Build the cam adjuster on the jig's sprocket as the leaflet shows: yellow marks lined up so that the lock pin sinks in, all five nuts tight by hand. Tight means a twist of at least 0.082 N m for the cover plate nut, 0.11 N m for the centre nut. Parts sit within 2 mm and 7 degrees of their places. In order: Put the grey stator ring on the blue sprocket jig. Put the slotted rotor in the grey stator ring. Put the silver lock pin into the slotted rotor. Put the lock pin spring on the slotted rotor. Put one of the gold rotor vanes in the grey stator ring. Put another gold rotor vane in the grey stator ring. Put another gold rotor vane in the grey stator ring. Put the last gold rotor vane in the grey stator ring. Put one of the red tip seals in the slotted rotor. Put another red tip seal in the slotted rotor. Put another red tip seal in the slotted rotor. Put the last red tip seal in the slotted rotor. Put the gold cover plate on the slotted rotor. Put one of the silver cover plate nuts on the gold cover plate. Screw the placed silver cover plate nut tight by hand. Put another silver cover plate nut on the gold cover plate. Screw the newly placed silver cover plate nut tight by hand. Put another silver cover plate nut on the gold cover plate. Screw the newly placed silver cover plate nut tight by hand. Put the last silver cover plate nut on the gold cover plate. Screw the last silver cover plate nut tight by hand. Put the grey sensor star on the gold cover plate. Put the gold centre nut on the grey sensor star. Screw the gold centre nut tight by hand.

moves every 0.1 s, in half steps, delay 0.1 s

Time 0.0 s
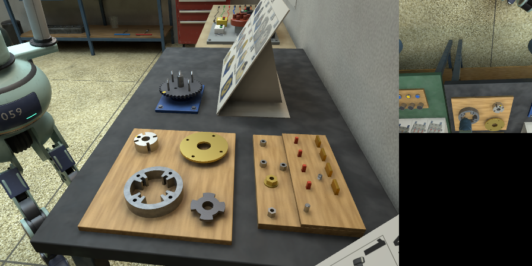C534 R376520354500600499563501578142t500418647i571541647m429541647e352437435

hold
B503500504
B512499513
B524498526
B536498539
B546498550
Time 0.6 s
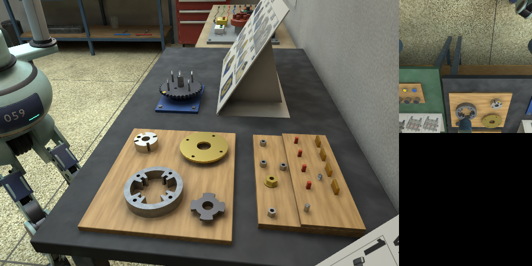C534 R385520351501600499558501581142t500418647i571541647m429541647e356437432

B554498559
B560498566
B564498571
B565498572
B565498571
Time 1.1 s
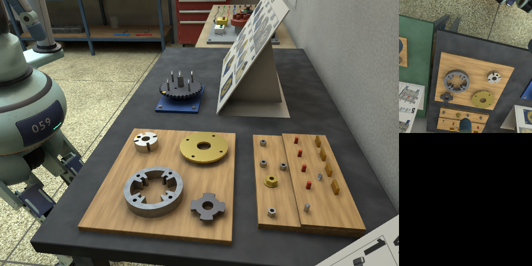C534 R433520345500600499537501593142t500418647i571541647m429541647e383437417

B563498569
B556498562
B548499554
B538499543
B529498532
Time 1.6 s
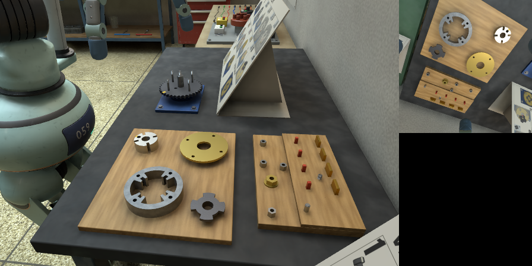C534 R481520350500600499515501599142t500418647i571541647m429541647e416437409

B517498519
hold
hold
hold
hold
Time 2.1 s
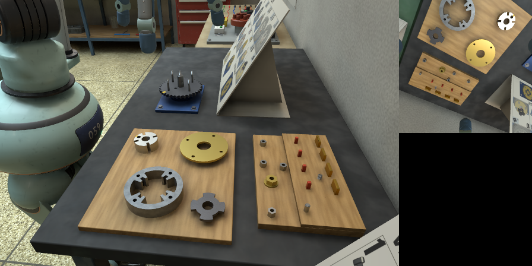C534 R489520353501600499510501599142t500418647i571541647m429541647e425437408

hold
hold
hold
R492514494500504500500t500502500i498499500m502499500
R488534484500508500500t500512500i490494500m510494500
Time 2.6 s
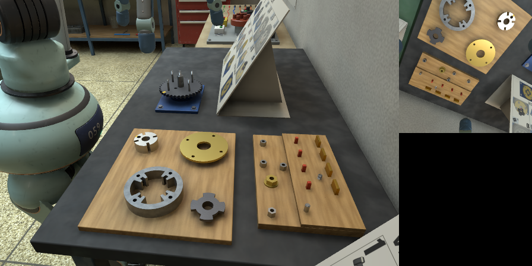C534 R489520353501600499510501599142t500418647i571541647m429541647e424437408

R484566477500512500500i490494500m510494500
R482594475500516500500t500510499i491495499m509495499
R480610474500516500500t500507499i497498499m503498499
R480612474500516500500t500505500i496498500m504498500
R477614472500516500500t500502502i489494502m511494502
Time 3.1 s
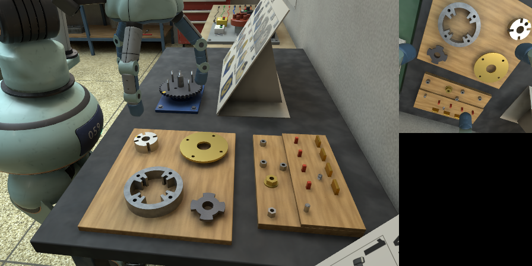C534 R484543346500600500523500597118t500434646i559534646m441534646e429440402

R480608474500514500500t500498500i498499500m502499500
R486590483498510500500t500501500i494497500m506497500
R489570490498508500500t500516500i482489499m518489499
R495544497t500501499i503502499m497502499
R498520500t500497499
